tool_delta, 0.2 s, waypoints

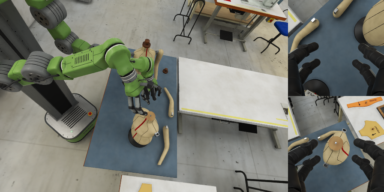R 92 543 253, 52 79 -32, -48 -3 -87, 66, tips 19 -41 146, 18 41 146, -18 40 146, -18 -41 147. L 176 798 430, 33 90 -27, -75 7 -66, 74, tips 18 49 147, 18 -41 147, -18 -40 146, -18 43 147. Base. Camera 1049, 13 87 47, 99 -15 0

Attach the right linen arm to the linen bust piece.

R503500497499499500501t500500500i500500500m500500500r500500500 L499501500501499500489t500491500i500504500m500503500r500495500 B500500500
